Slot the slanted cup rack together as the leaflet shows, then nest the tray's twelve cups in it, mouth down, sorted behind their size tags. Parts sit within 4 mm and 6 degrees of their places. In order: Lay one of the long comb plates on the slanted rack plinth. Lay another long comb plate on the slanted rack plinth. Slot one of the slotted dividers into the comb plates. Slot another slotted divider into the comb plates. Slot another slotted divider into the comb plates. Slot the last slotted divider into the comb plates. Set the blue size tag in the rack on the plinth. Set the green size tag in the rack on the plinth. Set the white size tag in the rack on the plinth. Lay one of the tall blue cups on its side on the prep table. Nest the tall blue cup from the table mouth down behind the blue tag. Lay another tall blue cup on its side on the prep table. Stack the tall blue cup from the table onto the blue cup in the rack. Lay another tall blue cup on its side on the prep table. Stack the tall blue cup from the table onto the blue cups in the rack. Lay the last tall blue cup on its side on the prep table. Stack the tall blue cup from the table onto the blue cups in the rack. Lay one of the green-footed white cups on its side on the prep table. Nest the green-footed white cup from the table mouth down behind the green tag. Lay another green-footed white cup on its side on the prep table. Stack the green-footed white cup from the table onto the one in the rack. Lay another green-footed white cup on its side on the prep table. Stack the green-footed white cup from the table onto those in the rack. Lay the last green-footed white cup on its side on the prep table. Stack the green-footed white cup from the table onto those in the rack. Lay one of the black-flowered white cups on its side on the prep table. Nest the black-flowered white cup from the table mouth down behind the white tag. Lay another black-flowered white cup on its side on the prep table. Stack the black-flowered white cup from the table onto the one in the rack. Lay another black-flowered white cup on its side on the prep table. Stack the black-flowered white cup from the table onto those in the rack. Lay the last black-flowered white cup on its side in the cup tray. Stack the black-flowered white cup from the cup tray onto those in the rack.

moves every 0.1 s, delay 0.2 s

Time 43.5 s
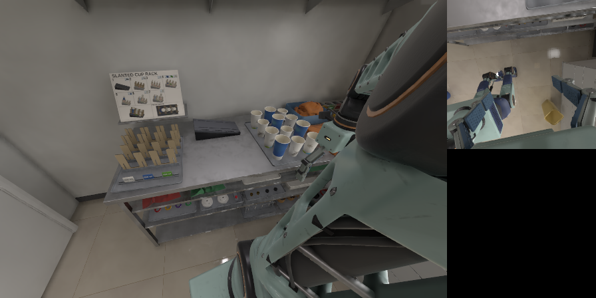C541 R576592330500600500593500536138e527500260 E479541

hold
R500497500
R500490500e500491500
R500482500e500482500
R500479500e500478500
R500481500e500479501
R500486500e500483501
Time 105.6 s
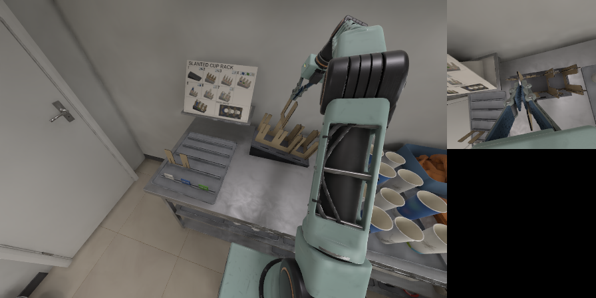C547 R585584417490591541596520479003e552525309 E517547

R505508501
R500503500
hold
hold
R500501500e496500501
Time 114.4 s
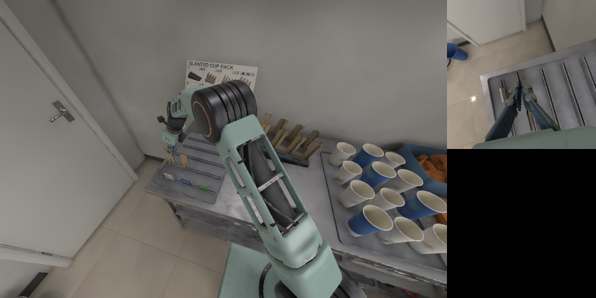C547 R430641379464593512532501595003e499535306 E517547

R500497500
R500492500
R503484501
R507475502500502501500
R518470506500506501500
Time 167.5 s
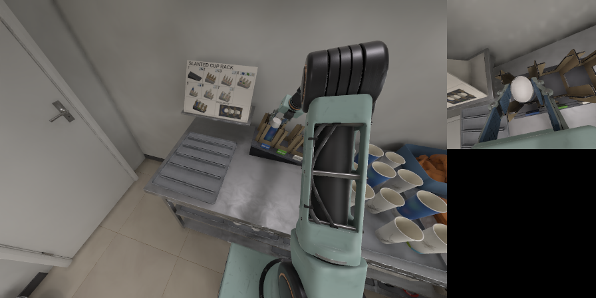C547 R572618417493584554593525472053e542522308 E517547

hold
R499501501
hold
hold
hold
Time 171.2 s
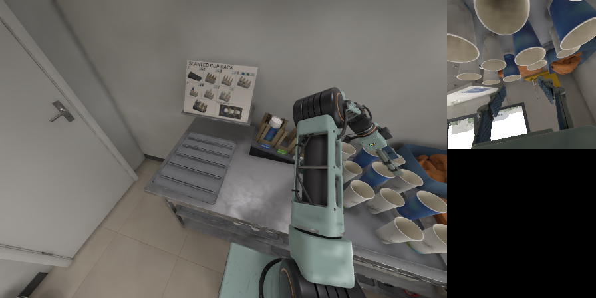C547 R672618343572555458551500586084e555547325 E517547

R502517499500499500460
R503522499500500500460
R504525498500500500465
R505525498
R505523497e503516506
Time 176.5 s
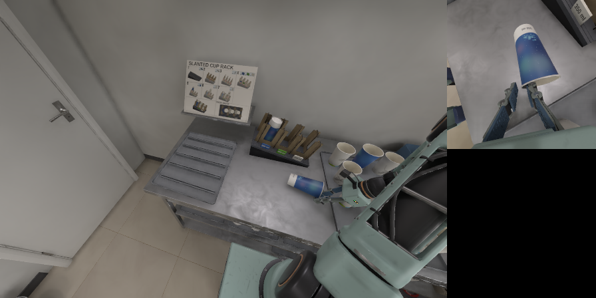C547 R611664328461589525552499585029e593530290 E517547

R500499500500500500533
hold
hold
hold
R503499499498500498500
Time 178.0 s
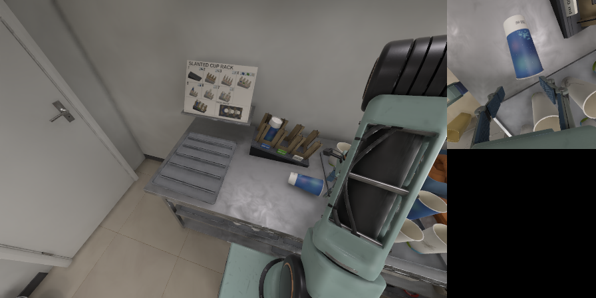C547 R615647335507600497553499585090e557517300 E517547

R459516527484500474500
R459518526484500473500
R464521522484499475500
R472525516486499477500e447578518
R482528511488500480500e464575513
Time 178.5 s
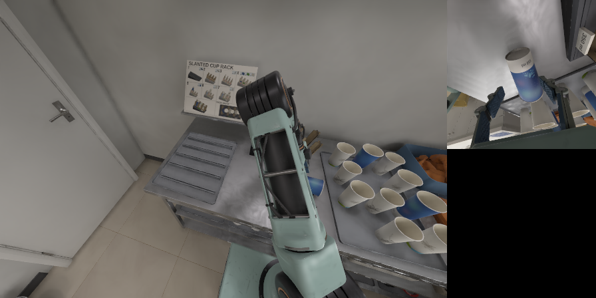C547 R594654349547583471553500585090e516540319 E517547

R489527507490500484500
R495519503493500490500
R498512501496500494500
hold
hold
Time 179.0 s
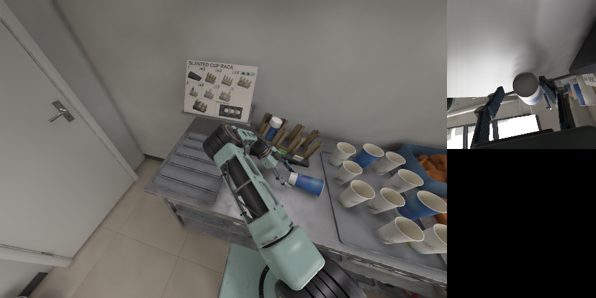C547 R584666355571556456553500585090e499574325 E517547

hold
hold
R501500502500498501500
R502500505501497501500
R503500506501497500500
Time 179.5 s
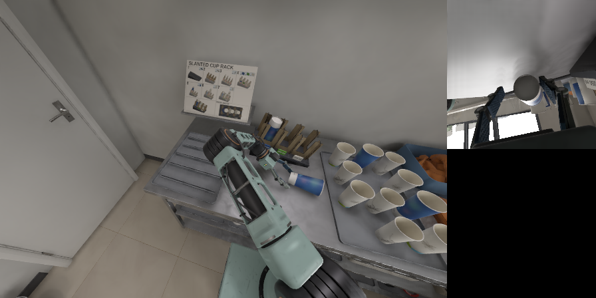C547 R584668355572553455553500585090e498577326 E517547

R503500505500497500500
R502500503500498500500
hold
hold
R500500500500500500462
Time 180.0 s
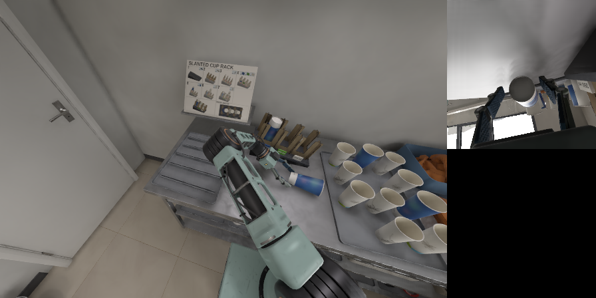C547 R585668357574554459548500588090e498577325 E517547

hold
hold
hold
hold
hold
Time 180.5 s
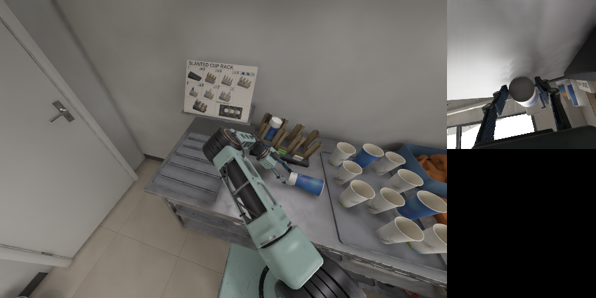C547 R586668357574554460548500588064e498577325 E517547

hold
hold
R500498500
R500491502502501501500
R499481504504503502500
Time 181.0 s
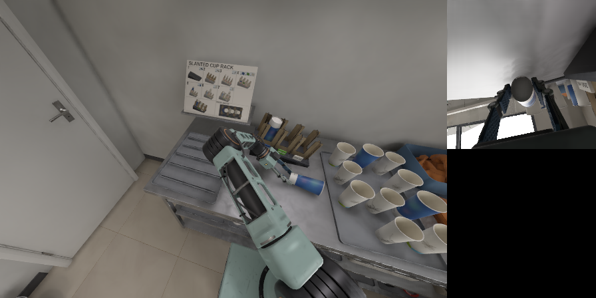C547 R586668357574554460548500588053e498577325 E517547

R499466511509507505500
R498454518515511508500e516454496
R498447524520515511500e523448493
R497445527522517512500e528448491
R497444528523517512500e529451488
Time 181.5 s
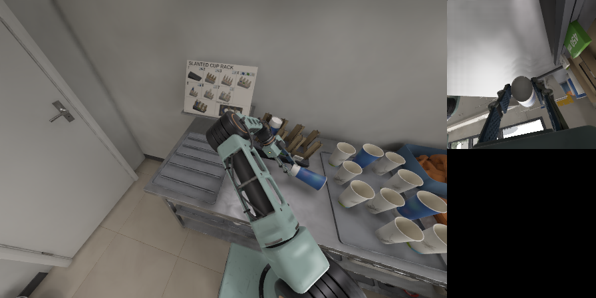C547 R585651364563567462559490580053e502563324 E517547

R497443529524518512500e528456486
R496444529524518513500e528461485
R497443530523517513500e527465483
R497444529523517512500e524470483
R497444529523517512500
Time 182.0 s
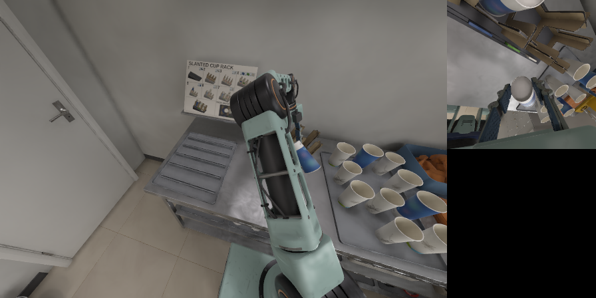C547 R582620379534592482585478548053e517538317 E517547

R497443529524517512500
R497444529524517512500
R497450529524517512500
R497456530524517512500e508483483
R498467529524517513500e503486483
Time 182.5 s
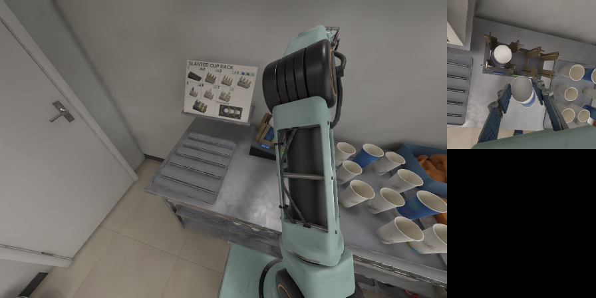C547 R581590395511598517599487510053e529523308 E517547

R497478529524517512500e501486482
R497490528523516511500e499487483
R497499525520514510500e498490486
R499505518515511508500e498493491
R499507510509506504500
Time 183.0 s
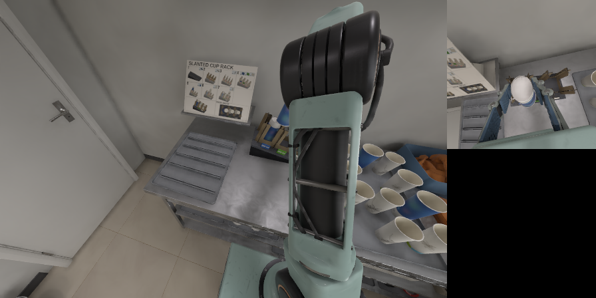C547 R579576411502584555597512478053e531515299 E517547

R499506504504503501500
hold
R500501500500500500500
hold
hold
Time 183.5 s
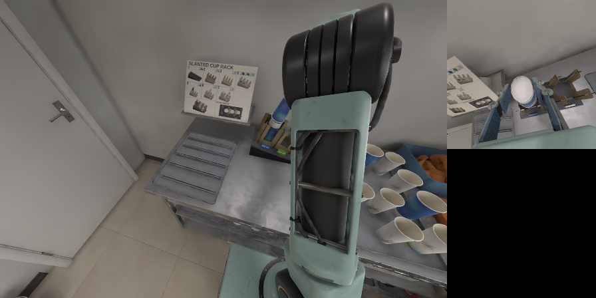C547 R579579415502577564594521471053e530513296 E517547

R500503500
R499506500
R498515500500499499500
R495524501
R494532502
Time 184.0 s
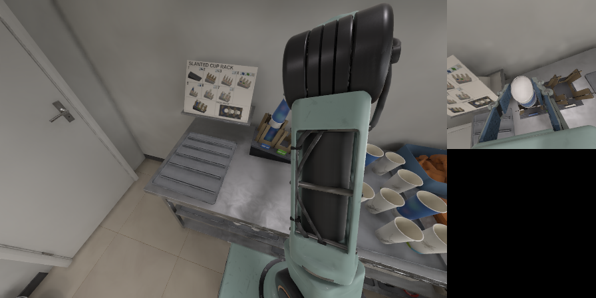C547 R579580415502577564594521472053e530514296 E517547

R493536502
R493535502
R493531502e498507508
R494526501e498507508
R494525501
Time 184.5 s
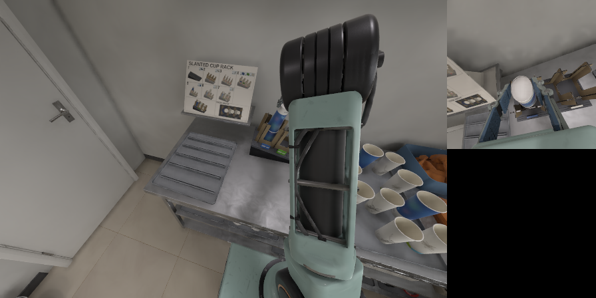C547 R576597416503577564594520472054e530515299 E517547

R495523502
R495522502
R496519501
R496515501
hold
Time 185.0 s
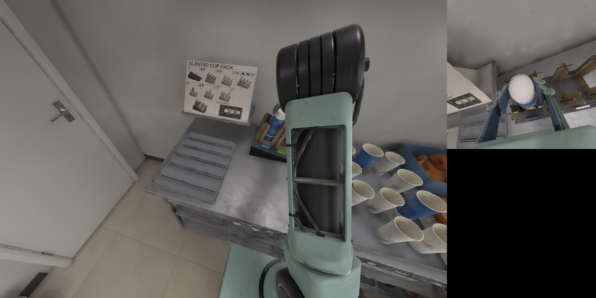C547 R574607416503576565594520472058e530518303 E517547

R498507501499499500492
hold
R499504501499500500500
hold
hold
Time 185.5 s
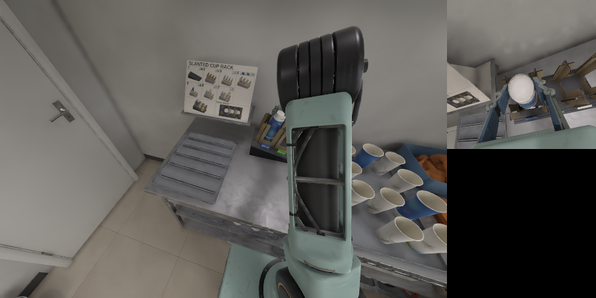C547 R573610416502577564594520473059e530518303 E517547

hold
hold
R499501501501500500500
hold
R498503501502500500500
R497507502
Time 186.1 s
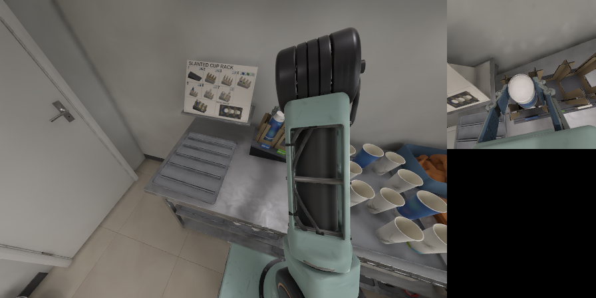C547 R573610416502577564594520473059e530519303 E517547

R497512501501501500500
R496518502
R495523502
R494525503
R495522502
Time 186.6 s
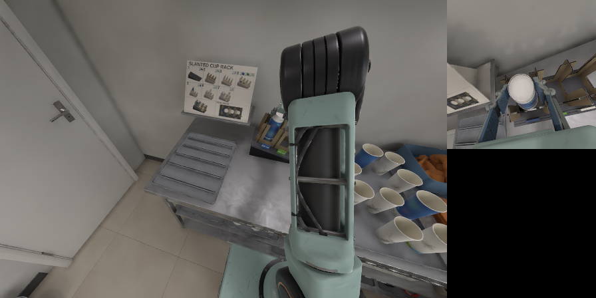C547 R572612417504574567594520472059e532518304 E517547

R495520502
R497516502498499500500
hold
hold
hold
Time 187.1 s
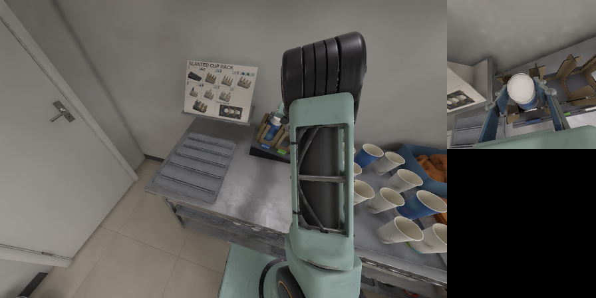C547 R571618417504575567594520472061e533520305 E517547

hold
R499506502499500500524
hold
hold
hold
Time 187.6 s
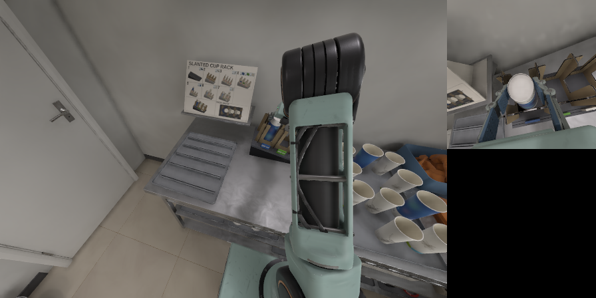C547 R571619417503575566594520473062e532520306 E517547

hold
hold
R500499500
R501493499e496499498
R503485498e495496495
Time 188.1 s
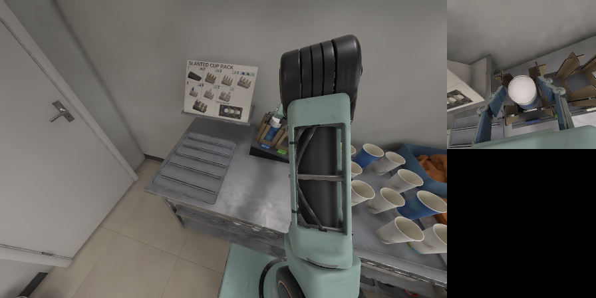C547 R571620417503575566594520472084e532520306 E517547

R506475497e497493491
R511470495499499499500e498491490
R519474490495495496500e500495495
R528484485490490492500e503502502
R537497479484487489500
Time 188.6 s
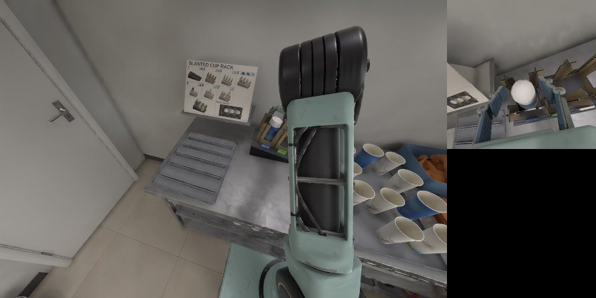C547 R573610416503575566594519473084e531518302 E517547

R544504474480484487500
R547507471479483486500
R548507471479483486500
R547507472479483486500e514520521
R547507471478482485500
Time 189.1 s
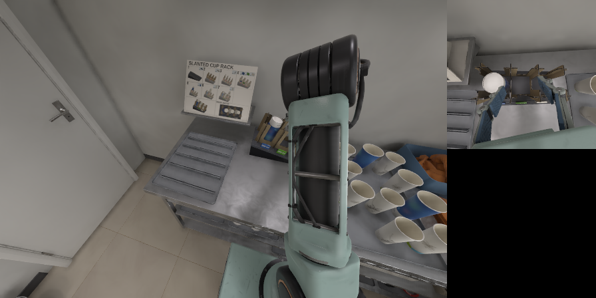C547 R593607404507590542600494496084e536522307 E517547

R546508472478482485500
R547507472479483486500
R547507472479483486500
R547506472479482485500e506520514
R546506472480483485500
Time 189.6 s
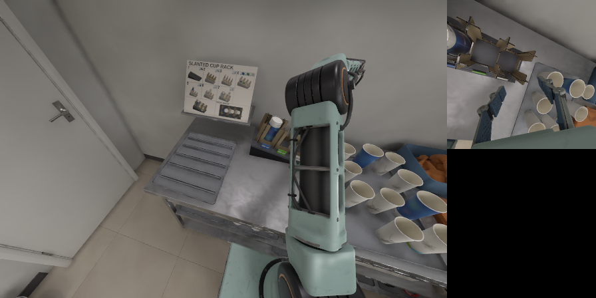C547 R619611389524597509590475535084e544532317 E517547

R547506473480483485500
R550506476479482485500
R552506481479482485500
R554506488479483485500e510530515
R558505493479483485500e513535515
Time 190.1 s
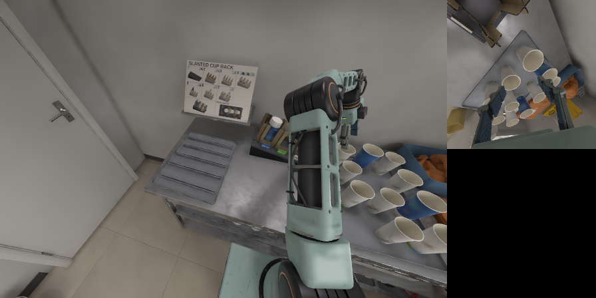C547 R645615374550586486564475572084e548542323 E517547

R557505499481483486500e516535513
R554505501482484486500
R541504503487487489500
R526503503492491493500
R513500502
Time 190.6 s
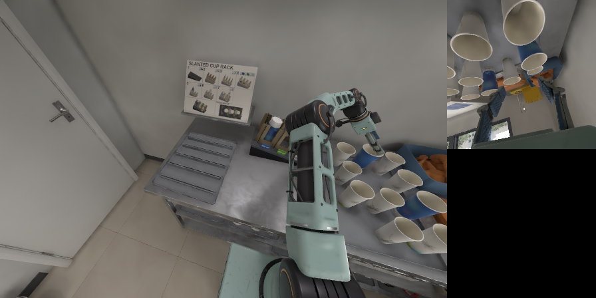C547 R675618370575562477534494594084e557560330 E517547

hold
R500500501500500499500
hold
hold
R500504500500500500460
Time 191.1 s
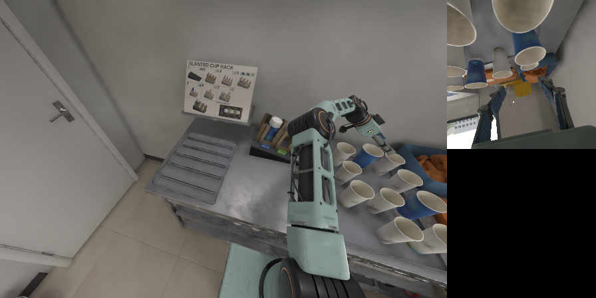C547 R682618371581555478526500596084e560564331 E517547

R501509500500500500460
R503517500500500500460
R504523499500499500460
R505526499500499500462
R505525499
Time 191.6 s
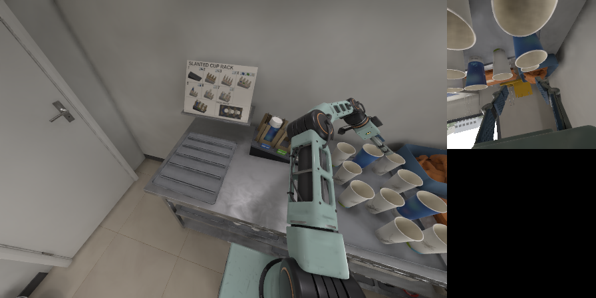C547 R683622371581555478526500596065e560566331 E517547

R505524499
R505520499
R504514499
R503509498
R502505499
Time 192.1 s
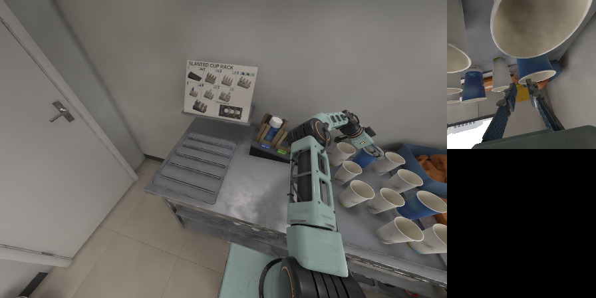C547 R685635370581555478526500597027e563574332 E517547

hold
hold
hold
R500500500500500500473
hold
hold
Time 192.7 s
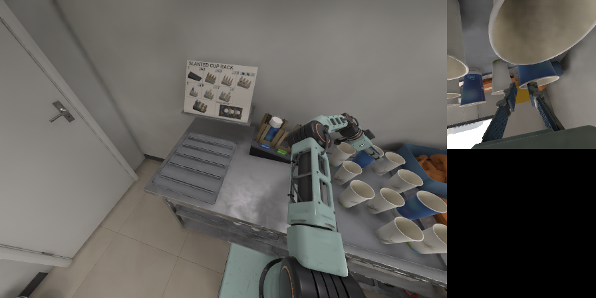C547 R686638370581555479526500597027e564575332 E517547

hold
hold
hold
hold
hold
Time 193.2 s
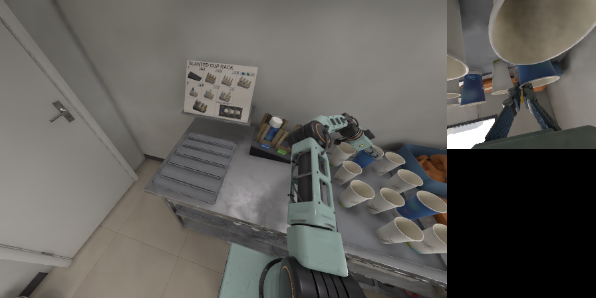C547 R686638370581555478526500597006e564575332 E517547

R499495500
R499486500
R498471499501500501500
R497457497501501502500e496471494
R494445496501501503500e496465492
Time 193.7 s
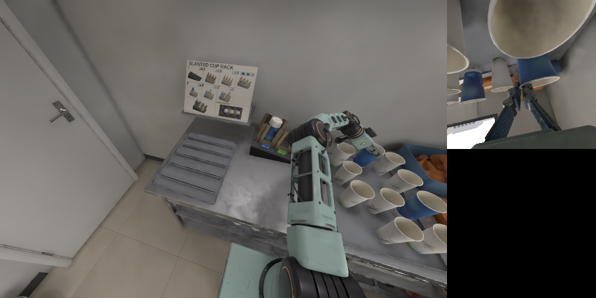C547 R686634370581555479526500597006e563574332 E517547

R492440495501501504500e497462489
R486444492503502507500
R477456486505503512500
R466473480508504518500
R455490474510505524500
